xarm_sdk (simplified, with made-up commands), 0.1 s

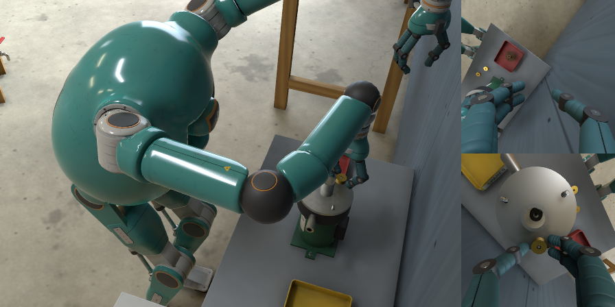R 506 -26 185, 1 -1 -100, -84 54 -1, 30, tips 0 -24 145, 12 23 147, -12 23 147. L 601 205 370, 2 2 -100, 84 54 2, 42, tips 0 30 145, 12 -29 147, -12 -29 147. Base. Camera 521 -857 1098, -22 65 -73, 94 34 1
right.set_servo_cartesian([505.8, -26.2, 184.6, -179.5, -0.2, -122.5])
right.set_gripper_position(200)
right.move_thumb(0.0, -23.6, 145.1)
right.move_index(11.5, 23.0, 146.6)
right.move_middle(-11.5, 23.3, 146.8)
left.set_servo_cartesian([601.4, 205.1, 369.8, 178.7, -0.4, 122.9])
left.set_gripper_position(282)
left.move_thumb(0.0, 30.1, 145.3)
left.move_index(11.5, -28.6, 146.8)
left.move_middle(-11.5, -29.1, 146.8)
base.move(0.0, 0.0, 0.0)

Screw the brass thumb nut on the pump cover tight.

right.set_servo_cartesian([506.0, -25.1, 185.2, -179.3, -0.3, -97.4])
right.set_gripper_position(199)
right.move_thumb(0.0, -23.7, 145.1)
right.move_index(11.5, 23.1, 146.6)
right.move_middle(-11.5, 22.8, 146.9)
left.set_servo_cartesian([601.2, 205.2, 370.6, 178.6, -0.4, 122.9])
left.set_gripper_position(285)
left.move_thumb(0.0, 30.1, 145.4)
left.move_index(11.5, -29.1, 146.3)
left.move_middle(-11.5, -29.8, 146.4)
base.move(-0.1, 0.0, 0.0)
